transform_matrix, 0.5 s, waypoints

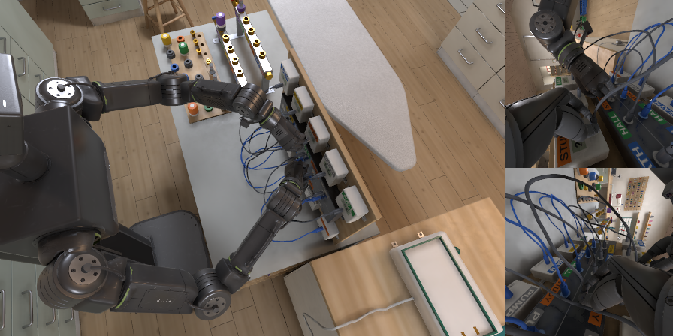R 645 -75 214, 74 0 -68, 0 100 0, 2, tips 13 29 105, 13 49 106, 6 37 53, -8 36 47, -18 35 43. L 644 -2 297, 74 0 -67, 0 100 0, 1, tips 14 -30 104, 14 -51 106, 5 -38 52, -8 -36 47, -18 -35 43. Base. Camera 381 -347 1046, 13 38 -92, 95 -31 0
right matrix: -0.676 0.001 0.737 0.645 0.001 1.000 -0.001 -0.075 -0.737 0.000 -0.676 0.214; gripper: 0.002; thumb: 0.013 0.029 0.105; index: 0.013 0.049 0.106; middle: 0.006 0.037 0.053; ring: -0.008 0.036 0.047; little: -0.018 0.035 0.043
left matrix: -0.669 -0.005 0.743 0.644 -0.004 1.000 0.003 -0.002 -0.743 -0.001 -0.669 0.297; gripper: 0.001; thumb: 0.014 -0.030 0.104; index: 0.014 -0.051 0.106; middle: 0.005 -0.038 0.052; ring: -0.008 -0.036 0.047; little: -0.018 -0.035 0.043
base: 0.000 0.000 0.000

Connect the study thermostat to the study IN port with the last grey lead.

right matrix: -0.676 0.002 0.737 0.649 0.001 1.000 -0.002 -0.075 -0.737 0.000 -0.676 0.213; gripper: 0.000; thumb: 0.015 0.049 0.097; index: 0.017 0.028 0.097; ring: -0.009 0.035 0.047
left matrix: -0.669 -0.007 0.743 0.648 -0.006 1.000 0.005 -0.001 -0.743 -0.001 -0.669 0.295; gripper: 0.000; thumb: 0.015 -0.052 0.095; index: 0.017 -0.029 0.098
